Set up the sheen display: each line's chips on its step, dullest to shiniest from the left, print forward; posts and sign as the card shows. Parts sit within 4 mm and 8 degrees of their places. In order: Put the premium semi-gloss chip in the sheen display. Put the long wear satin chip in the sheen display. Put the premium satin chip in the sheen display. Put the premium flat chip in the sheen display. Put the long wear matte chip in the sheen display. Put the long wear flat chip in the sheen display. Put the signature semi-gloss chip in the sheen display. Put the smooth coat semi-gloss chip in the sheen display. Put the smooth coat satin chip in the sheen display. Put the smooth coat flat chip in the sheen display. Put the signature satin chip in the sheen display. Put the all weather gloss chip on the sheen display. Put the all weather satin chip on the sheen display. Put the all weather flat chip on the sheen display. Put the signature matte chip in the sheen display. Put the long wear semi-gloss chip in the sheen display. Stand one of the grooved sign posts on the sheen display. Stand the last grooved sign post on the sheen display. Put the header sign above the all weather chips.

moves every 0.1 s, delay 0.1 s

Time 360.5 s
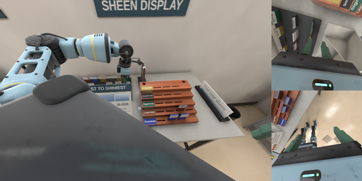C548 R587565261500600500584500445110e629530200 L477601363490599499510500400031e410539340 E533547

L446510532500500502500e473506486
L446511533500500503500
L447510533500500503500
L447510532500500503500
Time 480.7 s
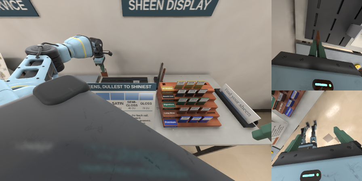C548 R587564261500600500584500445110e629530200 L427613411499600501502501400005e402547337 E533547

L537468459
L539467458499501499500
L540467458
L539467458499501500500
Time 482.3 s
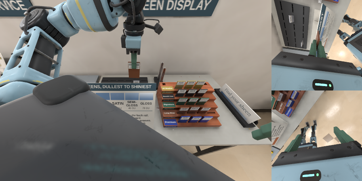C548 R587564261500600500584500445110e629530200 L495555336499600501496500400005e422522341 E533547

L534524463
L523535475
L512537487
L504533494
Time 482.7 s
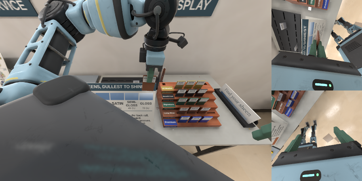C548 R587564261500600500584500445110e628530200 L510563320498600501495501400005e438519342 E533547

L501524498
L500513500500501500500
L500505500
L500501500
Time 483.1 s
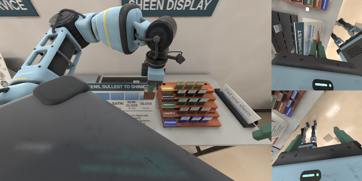C548 R587564261500600500584500445110e629530200 L511573319499600500495500400005e440524344 E533547

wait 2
B501499500
B502497500
B505493501
B507489502
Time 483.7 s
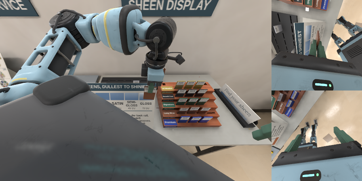C548 R587564261500600500583500445110e629530200 L511574319499600500494500400005e440524344 E534547

B509486502
B511483502
B514480502
B516477503
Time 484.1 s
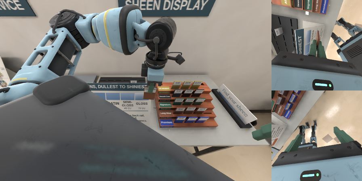C548 R587564261500600500583500445110e630530200 L511574319499600500494500400005e441524344 E533547

B518475503
B519472503
B520470504
B522468504
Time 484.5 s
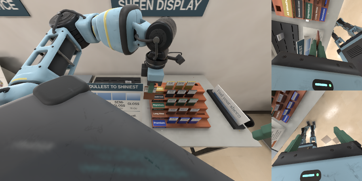C548 R587564261500600500584500445110e629530200 L511574319499600500494500400005e440524344 E533547

B523466504
B524465504
B525463505
B526462505
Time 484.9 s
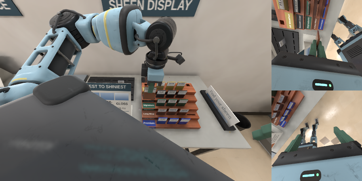C548 R587564261500600500583500445110e629530200 L511574319499600500494500400005e440524344 E534547

B526461505
B526462505
B526462505
B526462505
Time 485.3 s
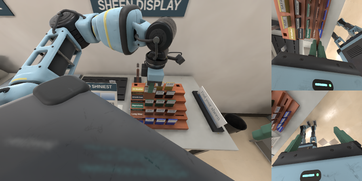C548 R587564261500600500584500445110e631530200 L511574319498600500494500400005e442524344 E533547

B526462504
B525463504
B524465504
B523466505
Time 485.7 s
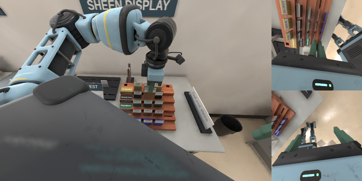C548 R587564261500600500583500445110e631530200 L511574319499600500494500400005e442524344 E533547

B523467504
B521470504
B519472503
B517475503
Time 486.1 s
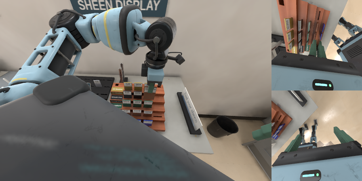C548 R587564261500600500583500445110e631530200 L511574319499600500494500400005e441524344 E533547

B515477503
B513480503
B512483502
B510487501
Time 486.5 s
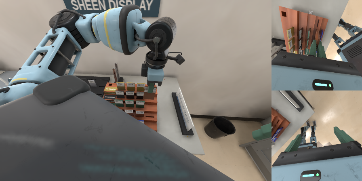C548 R587564261500600500584500445110e628530200 L511574319498600500494500400005e439524344 E533547

B507490501
B504493501
B502496501
hold
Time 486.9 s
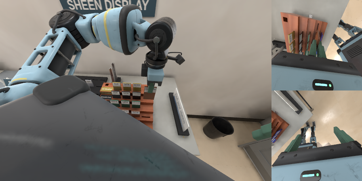C548 R587564261500600500584500445110e628530199 L511574319498600500494500400005e439524343 E533547

hold
hold
L500501500
L500505499
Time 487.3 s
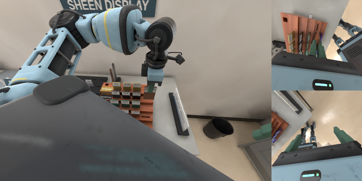C548 R587564261500600500584500445110e629530200 L511574319499600500494500400005e440524344 E533547

L500522499
L500540500
L499551500
L499553500500500499500
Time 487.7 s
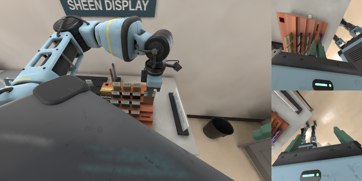C548 R587564261500600500584500445110e629530200 L511583319498600500494500400005e440529345 E533547

L500549499e501523503
L500543499e502519502
L500536499500500499500e502517501
L500529499
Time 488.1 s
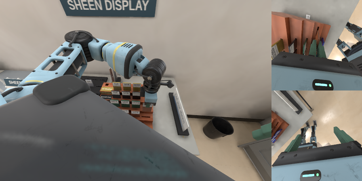C548 R587564261500600500584500445110e629530200 L511605319499600500495500400005e441539347 E533547

L500520500
L499514500
L500506500
hold
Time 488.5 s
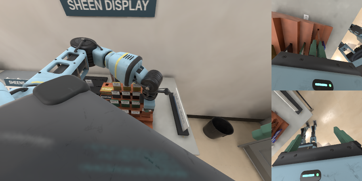C548 R587564261500600500584500445110e629530200 L511615319499600500495500400005e442545347 E533547

hold
hold
L500501500
L500504499
L501505499
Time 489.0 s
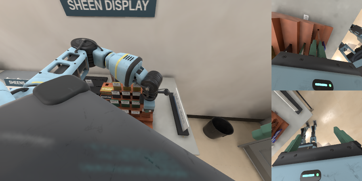C548 R587564261500600500584500445110e629530200 L511616319499600500495500400005e442545347 E533547

L501505499
L501505499
L500506500
L500506500
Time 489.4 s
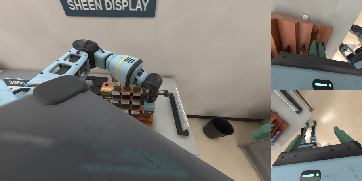C548 R587564261500600500584500445110e629530200 L512618318499600500495500400005e442546347 E533547

L500505500
L500505500
L500505500
L500505500
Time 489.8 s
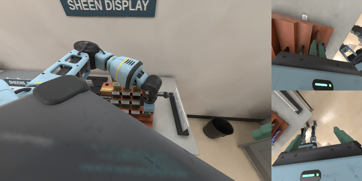C548 R587564261500600500584500445110e629530200 L512620318499600500495500400005e443548347 E533547

L500505500
L500505500
L500505500
L500504500
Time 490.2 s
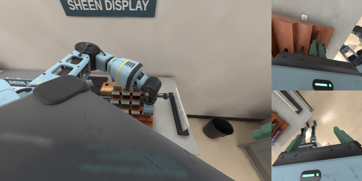C548 R587564261500600500584500445110e629530200 L512623318499600500495500400005e443549347 E533547

hold
hold
L500500500500500500523
hold
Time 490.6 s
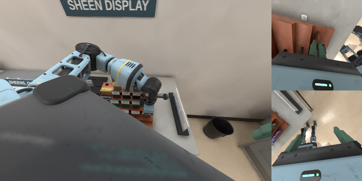C548 R587564261500600500584500445110e629530200 L512623318499600500495500400007e443550347 E533547

hold
L500500500
L500496500
L500485500
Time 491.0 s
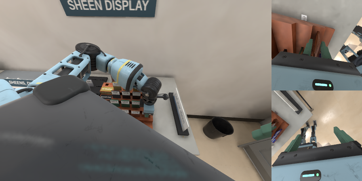C548 R587564261500600500584500445110e629530200 L512623318499600500495500400028e443550347 E533547

L499471501
L496456505e490474500
L491448511e482470499
L483449522e470475496
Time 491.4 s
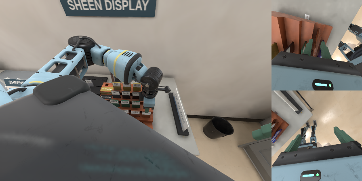C548 R587564261500600500584500445110e629530200 L510608320500600500495500400028e441543347 E533547

L474458533500499500504e460483494
L467471541e455491492
L463483546499500501505e455500491
L462490548500500500500e458503488
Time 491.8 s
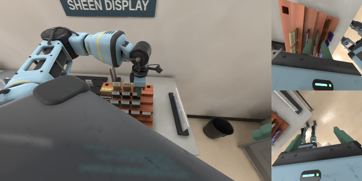C548 R587564261500600500583500445110e629530200 L498592335500600500495500400034e424535344 E533547

L461495549500499500503e462505487
L461498549e468505488
L460500549
L460499550
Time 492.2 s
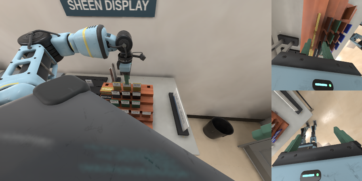C548 R587564261500600500583500445110e629530200 L481590356500600499496499400037e407537339 E533547

L460498550501500500504
L461499549
L461499549
L463499547e499497499
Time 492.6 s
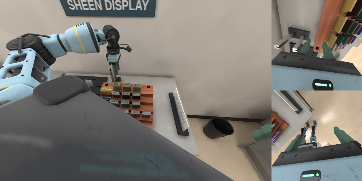C548 R587564261500600500584500445110e629530200 L463589377501600499496499400041e399539335 E533547

L466501543501499501503e502498501
L473505535e504501502
L481513524
L491513513
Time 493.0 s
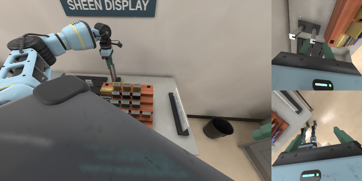C548 R587564261500600500583500445110e629530200 L450590392500600499497499400044e400540335 E533547

L498514503
L500507500
L500502500500500500500
hold
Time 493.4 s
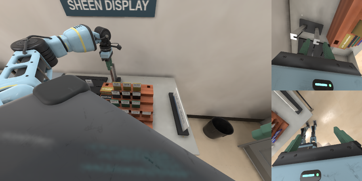C548 R587565261500600500583500445110e629530200 L447595396500600500497500400044e400541336 E533547

hold
L501509501
L502519501500501500500
L501524500
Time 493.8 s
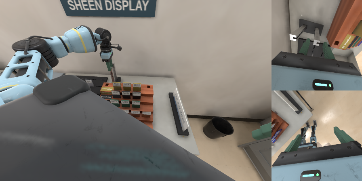C548 R587564261500600500584500445110e629530200 L448598396500600499497499400044e400542336 E533547

L500523500
L500519500
L500514500
L500508500
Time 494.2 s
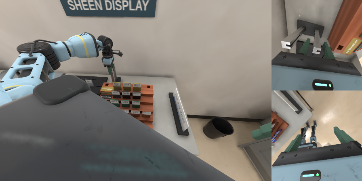C548 R587564261500600500584500445110e629530200 L448606396500600499496499400044e401545336 E533547

L500504500501500500460
L500501500501500500460
L499501500500500500460
L500500500499500500473
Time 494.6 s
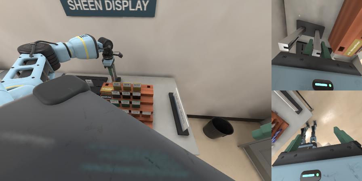C548 R587564261500600500584500445110e629530200 L448608396500600500496500400027e401545336 E533547

hold
hold
L500498500
L500488500
L500474500
